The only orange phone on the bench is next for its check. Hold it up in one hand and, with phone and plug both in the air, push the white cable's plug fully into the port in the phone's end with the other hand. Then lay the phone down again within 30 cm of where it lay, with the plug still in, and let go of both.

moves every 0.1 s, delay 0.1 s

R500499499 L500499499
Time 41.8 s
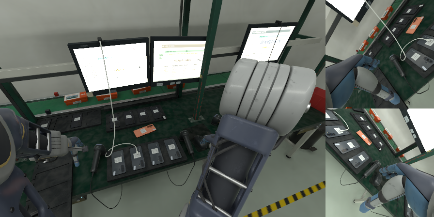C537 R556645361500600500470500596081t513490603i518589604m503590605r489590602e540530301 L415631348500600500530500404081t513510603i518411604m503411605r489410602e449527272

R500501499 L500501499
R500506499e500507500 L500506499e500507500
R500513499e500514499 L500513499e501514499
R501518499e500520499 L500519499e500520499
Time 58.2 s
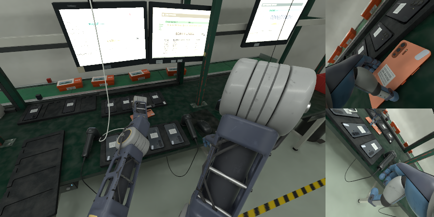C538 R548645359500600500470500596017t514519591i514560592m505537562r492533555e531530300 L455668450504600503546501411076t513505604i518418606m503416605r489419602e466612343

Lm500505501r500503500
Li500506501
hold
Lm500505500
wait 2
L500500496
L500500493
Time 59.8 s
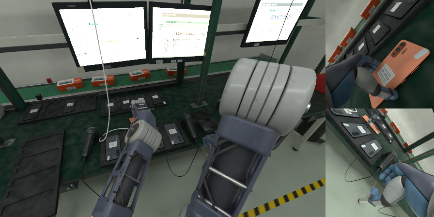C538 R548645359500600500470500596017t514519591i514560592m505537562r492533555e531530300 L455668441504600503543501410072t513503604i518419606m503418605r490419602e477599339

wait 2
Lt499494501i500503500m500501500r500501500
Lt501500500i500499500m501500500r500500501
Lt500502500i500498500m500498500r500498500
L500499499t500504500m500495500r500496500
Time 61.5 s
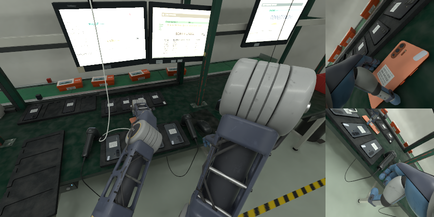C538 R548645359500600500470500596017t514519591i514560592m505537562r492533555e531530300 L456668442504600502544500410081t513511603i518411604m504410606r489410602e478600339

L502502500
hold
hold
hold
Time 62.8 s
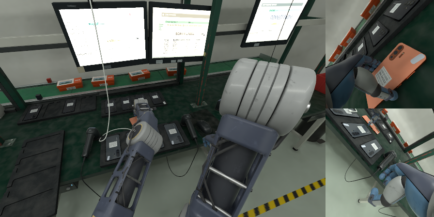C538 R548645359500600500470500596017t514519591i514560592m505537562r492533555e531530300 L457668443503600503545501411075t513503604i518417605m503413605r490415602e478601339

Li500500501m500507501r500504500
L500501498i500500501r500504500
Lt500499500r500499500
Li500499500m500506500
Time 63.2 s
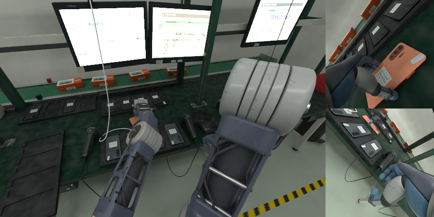C538 R548645359500600500470500596017t514519591i514560592m505537562r492533555e531530300 L457668443503600503545501411075t513504604i518416606m503416605r490416602e478601339

hold
hold
Lt500489501i500505501m500503501r500501500
Lt501478501i499512502m500507501r500502500
Lt501468499i499517502m500511501r500504500
hold
Lt501470498i500517502m500512500r500505501
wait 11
L500500499
L500499499
L499496498500499499500
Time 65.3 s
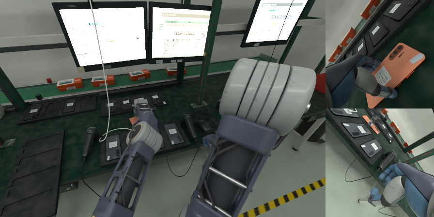C538 R548645359500600500470500596017t514519591i514560592m505537562r492533555e531530300 L457668443504600503545501411070t513500605i518417606m503417605r489417602e478601339

L500493498
L500491499
L500492500
L499494499
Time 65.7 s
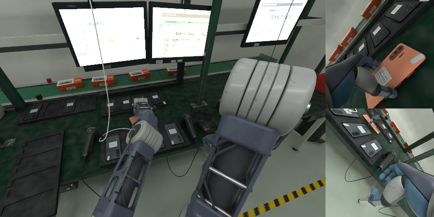C538 R548645359500600500470500596017t514519591i514560592m505537562r492533555e531530300 L457666442504600503546500411070t513500605i518417606m503418605r489417603e478600339

hold
hold
hold
L500496499
L500493499500501500500
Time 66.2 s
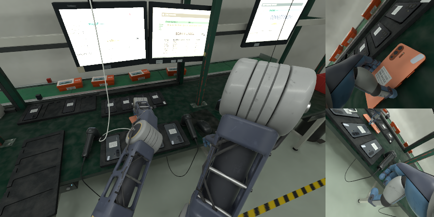C538 R548645359500600500470500596017t514519591i514560592m505537562r492533555e531530300 L457665442504600502546500411070t513500605i518417606m503418605r489417603e478599339

L500487495500503500500e504491497
L500481490500505500500e506480494
L502474483500509500500
L502468476500513500500
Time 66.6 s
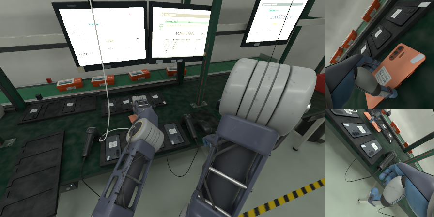C538 R548645359500600500470500595017t514519591i514560592m505537562r492533555e531530300 L457660440504600502542500409070t513500605i518417606m503418605r489417603e480594337

L502467471500515500500t499470498m501511500
R499499499 L502469468500517499500
R497499501500498500500 L503476468500518499500
R493499504500496500500 L503482470500519500500
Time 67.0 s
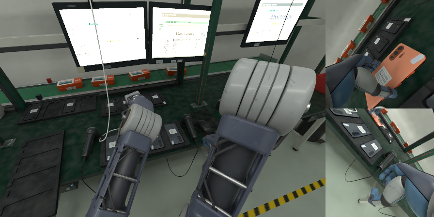C538 R548645359500600500470500596017t514519591i514560592m505537562r492533555e531530300 L458648429505600501522500402070t513500605i518418606m503418605r489417603e477572329

R487498508500493500500 L502488472500519500500
R480498511500490500500 L501492472500519500500
R473498515499486501500 L502494472500519500500
R469497519499483501500 L503495473500519499500
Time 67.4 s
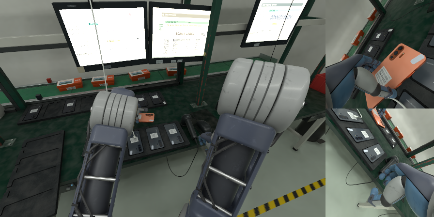C538 R542644363500600499461501592017t514519591i514560592m505537562r492533555e531531302 L459643417505600500494501400070t512500605i518418606m503418605r489417603e464556321

R466497520499482501500 L503495473500519499500e476486488
R465497521499482501500 L502495472500520500500
R465497521499482501500 L502495472500520500500
R465497521499481501500 L501495473499519499500
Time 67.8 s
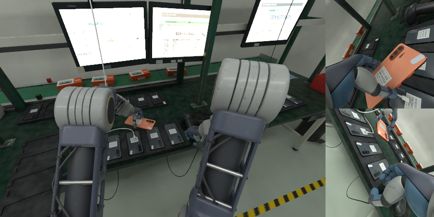C538 R528644372499600497438502579017t514519591i514560592m505537562r492533555e529533308 L460641405505600499465501406070t512500605i518418606m503418605r489417603e452549315

R465497522499481501500 L502495473499519499500
R464497522499482501500 L503495472500519500500
R465497521500482501500 L503495472500519500500
R465497521500481501500 L502495472500518500500
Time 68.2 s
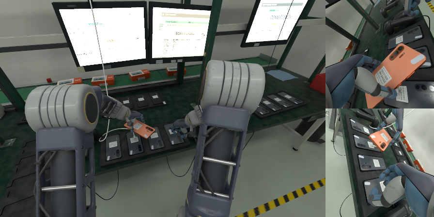C538 R513643382499600495419502558017t514519591i514560592m505537562r492533555e526536317 L461639393505600497440501420070t512500605i518418606m503418605r489417603e446545310

R465497521499481501500 L502495473500518499500
R465497521499482501500 L502495473499519499500
R465498522499482501500 L502495473499519500500
R464498522499482501500 L503495473500519500500
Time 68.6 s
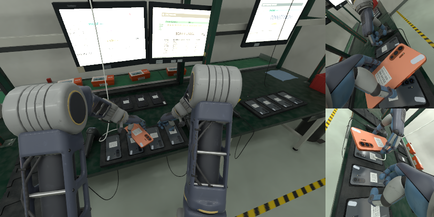C538 R497642391499600493406502533017t514519591i514560592m505537562r492533555e522542327 L462638382505600496420501440070t512500605i518418606m503418605r489417603e442542306

R465498521499482501500 L502496475500517500500
R466498519499482501500 L502496479500514499500
R466502516500482501500 L502497484500510499500
R467506512500484501500 L500498490500506500500t501470498
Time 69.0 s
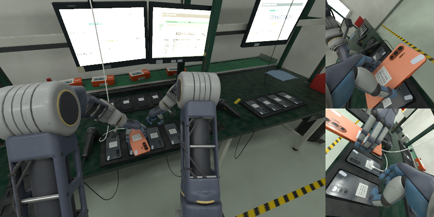C538 R482641401500600491400501506017t514519591i514560592m505537562r492533555e516551338 L463637371504600495408502462070t512500605i518418606m503418605r489417603e441540303

R470512506499486501500 L500498495
R471517500499487501500 L501498498499501500500
R473522495500488501500
R475524492500489501500
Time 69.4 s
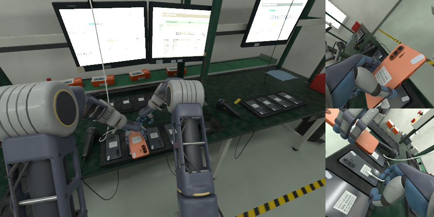C538 R469646404501599490401499484017t514519591i514560592m505537562r492533555e510562347 L463636369504600495406502467070t513500605i518418606m503418605r489417603e440540302

R479521492500491501500
R483517493500493500500
R488511495500495500500
R493506496500497500500
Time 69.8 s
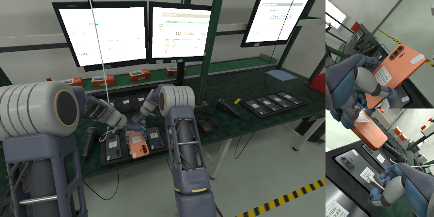C538 R466657397502599490405499468017t514519591i514560592m505537562r492533555e513570348 L471637365504600494406502466070t513500605i518418606m503418605r489417603e449541298

R498502498
hold
R500499499
hold
R500499499
L500499499
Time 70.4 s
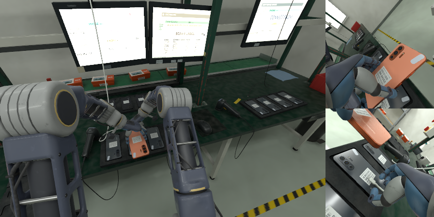C538 R457658400502599490405499467017t514519591i514560592m505537562r492533555e503570351 L463636369504600494405502467070t513500605i518418606m503418605r489417603e440540302

hold
R500498498 L500500499
hold
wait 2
R498503498e495503501 Lt501472498i499515501m500511500r501504500
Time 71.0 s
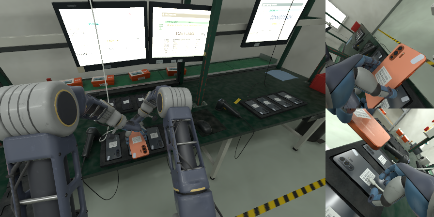C538 R457658400502599490405499467017t514519591i514560592m505537562r492533555e503570351 L463637369504600494405502467070t513500605i518418606m503418605r489417603e440540303

R494508496e493505502
R491512495e494507503 Lt501473499i499514501m500510500
R491514495500499500500e495508504 Lr500504501
R494513496e496508504 Lt500473499i500513502
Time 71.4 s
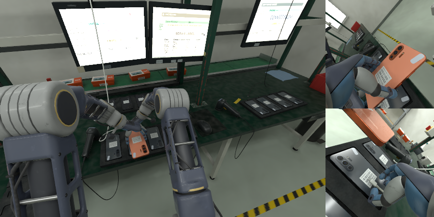C538 R460666394502599490406499466017t514519591i514560592m505537562r492533555e508576347 L469641364504600494406502466070t513501605i517418606m503418605r490418602e447544298

R498511498e498507503 Lt500474499
R500508499e499506503 Lm500509500
R500505499e500504502 L500498499
R500502499e500503502
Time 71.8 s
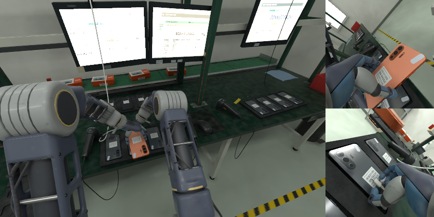C538 R461667394502599490406499465017t514519590i514560592m505537562r492533555e508575350 L471638365504600494406502466070t513501605i518418606m503418605r490418603e449541298

Re500502501
hold
Ri499500500
Rt500505500i500495500
R501500499
R501498499i500495500
Ri500495500
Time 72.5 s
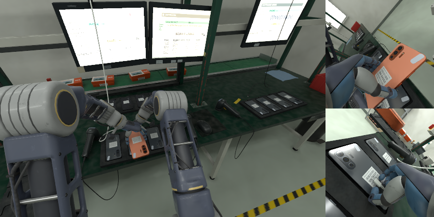C538 R453667398502599490406499466012t514522590i514556591m505537562r492533555e500574353 L463637369504600494406502467070t513501605i518418606m503418605r490418603e440540303

R500498499t500502500i500495500
Rt500502500i500495500
Rt500503500i500495500
Rt501503500i501495500
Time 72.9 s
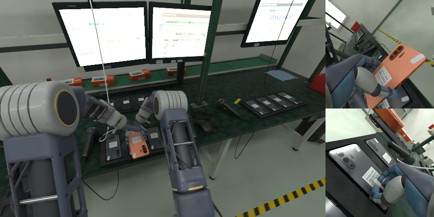C538 R461667394502599490406499465006t514525590i515551592m505537562r492533555e508575350 L471638365504600494406502466070t513501605i518418606m503418605r490418603e449541298

Rt500503500i500495500 Lt499475499m501509500r500503500
Rt500500499i500499499
Rt500502498i501497497m500500498r500500499
Rt501505497i501495496m500500497r500500498
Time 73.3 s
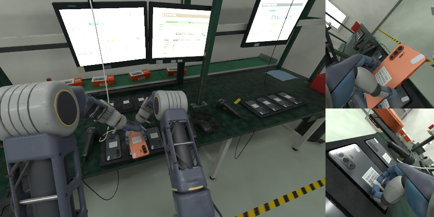C538 R454666398502599490406499466003t514526591i515548592m505537562r492533555e500574353 L463637369504600494406502467071t513501605i518418606m503418605r489417602e440540303

Rr500500497 Lr500504501
Rt501506498i501494497m500500497
Rr500500498
Rm500500497r500500498
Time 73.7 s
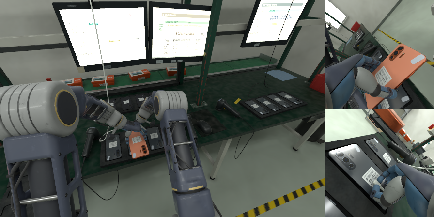C538 R461667394502599490406499465003t515527590i515547591m505537559r492534552e508575350 L471638365504600494406502466071t512501605i518418606m503418605r489417603e449541298

Rr500500498
Rt501508497i502492496m500500497r500500498
R500497499t501513494i502487493r500501498
R500495499t502516492i503485490m500500498
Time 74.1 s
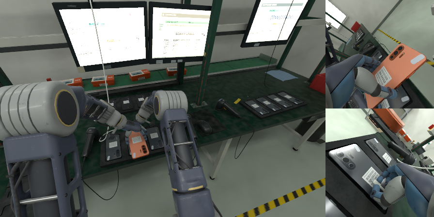C538 R454666398502599490406499466002t515527590i517547592m505537555r492534549e500574353 L463637369504600494406502467071t512501605i518418606m503418605r489417603e440540303

R500491499i502485489m500501498
R500487499500500501500t502518491i502484489r499501499
R500480500
R500473500499501502500
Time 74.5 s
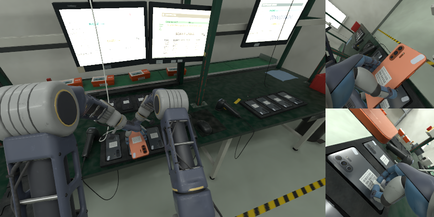C538 R461663394502599489406498465003t514527591i516547592m505538553r492535548e509573349 L471638365504600494406502466071t512501605i518418606m503418605r489417603e449541298

R500467499499501503500
R500463498499501503500
R500465495499500503500t503517490i504483488r500501499
R501470492499500503500
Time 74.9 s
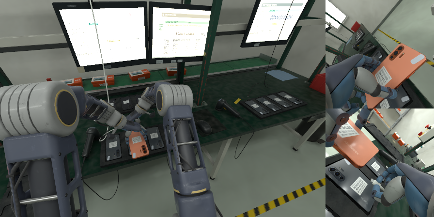C538 R453648398498599488406494468002t514528591i516547593m505538553r491535548e503566349 L463637369504600494406502467071t512501605i518418606m503418605r489417603e440540303

R502479491
R503487492
R502493494
hold
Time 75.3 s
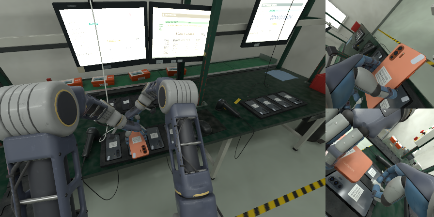C538 R454640395495599488406492468003t514527591i515547593m505538553r491536547e505560345 L463637369504600494405502467071t512501605i518418606m503418605r489417603e440540303

hold
hold
hold
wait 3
R501498494500502498500
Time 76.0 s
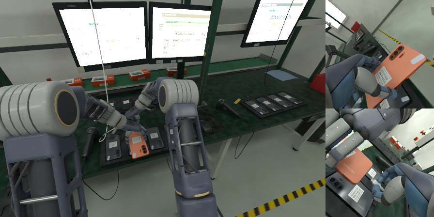C538 R454640395496599487406492468003t514527591i515547593m505538553r491536547e505559344 L463637369504600494406502467071t512501605i518418606m503418605r489417603e440540303

R503497489501504496500e495488488
R503497489501504497500
R502499493
hold
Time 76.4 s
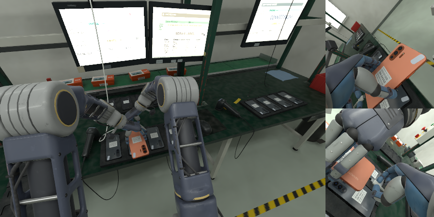C538 R461644386499599488404495471003t514527591i515547593m505538553r491536547e511560336 L469641364504600494406502466071t512501605i518418606m503418605r489417603e447544298

Lt501474499m500509500
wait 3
R501498498
R501498496
R501499495
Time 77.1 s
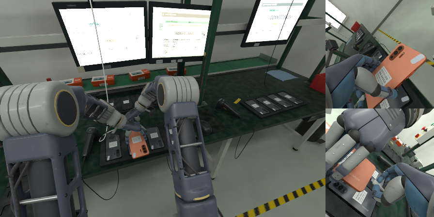C538 R461644386499599488404495471003t514527591i515547593m505538553r491536547e511559336 L469641364504600494406502466071t513501605i518418606m503418605r489418603e447544298

R501500495
R501499496
hold
R501499498
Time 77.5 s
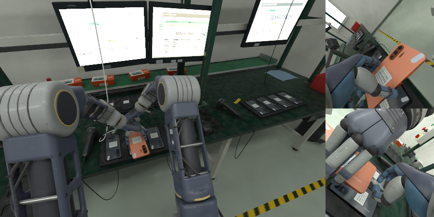C538 R461644385499599488404495471002t514528591i515547593m505538553r491536547e511558335 L469641364504600494406502467071t514501605i518418606m503418605r489418603e447544298

hold
Lt498475499
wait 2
R500499500
R500498502
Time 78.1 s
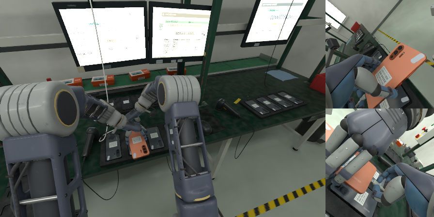C538 R461644385499599488404495471002t513528591i515547593m505538553r491536547e511558335 L469641364504600494406502467071t514501605i518418606m503418605r490418603e447544298

R499498503
R498499504
R499499502
R500499499
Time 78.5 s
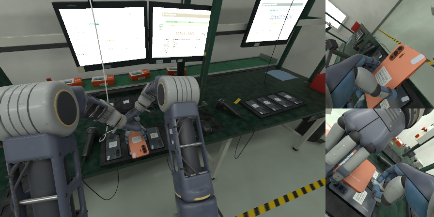C538 R461644386499599488404495471002t514528591i515547593m505538553r491536547e511559336 L469641364504600494406502466071t512501605i518418606m503418605r489418603e447544298

R501499498
hold
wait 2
Ri504483487
hold
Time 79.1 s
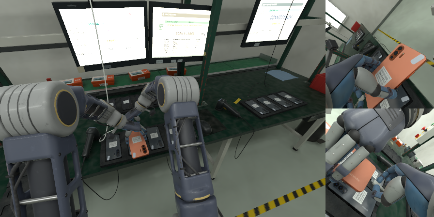C538 R461644386499599488404495471002t514528591i515547593m505538553r491536547e511559336 L469641364504600494406502466071t512501605i518418606m503418605r489418603e447544298

hold
hold
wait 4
R500499498
R500499496
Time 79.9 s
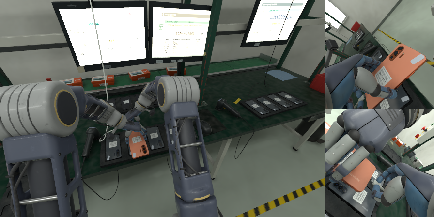C538 R461644386499599488404495471002t514528591i515547593m505538553r491536547e511559336 L469641364504600494406502466071t512501605i518418606m503418605r489418603e447544298

R500499495
R501499495
R501499496
R501499497
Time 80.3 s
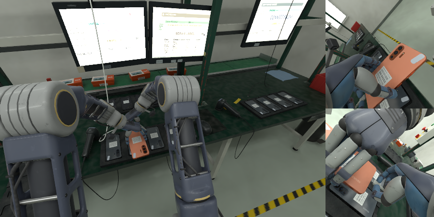C538 R461644385499599488404495471002t514528591i515547593m505538553r491536547e511558335 L469641364504600494406502466071t513501605i518418606m503418605r489418603e447544298

hold
hold
R500499500
R500498501
R499498503
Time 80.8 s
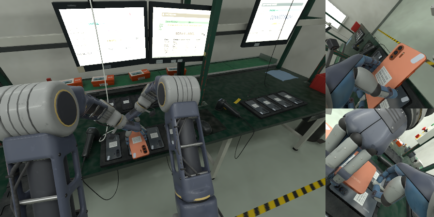C538 R461644385499599488404495471002t514528591i515547593m505538553r491536547e511559335 L469641364504600494406502466071t513501605i518418606m503418605r489418603e447544298

R498499504
hold
R500499499
R501499498
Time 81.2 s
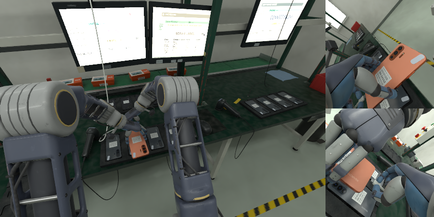C538 R460644386499599488404495471002t514528591i515547593m505538553r491536547e511560336 L469641364504600494406502466071t512501605i518418606m503418605r489418603e447544298

hold
hold
Rt504517491i504482486
hold
hold
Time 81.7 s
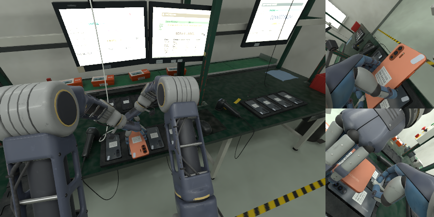C538 R460644386499599488404495471002t514528591i516547593m505538553r491536547e511559336 L469641364504600494406502466071t512501605i518418606m503418605r489418603e447544298

hold
hold
hold
hold
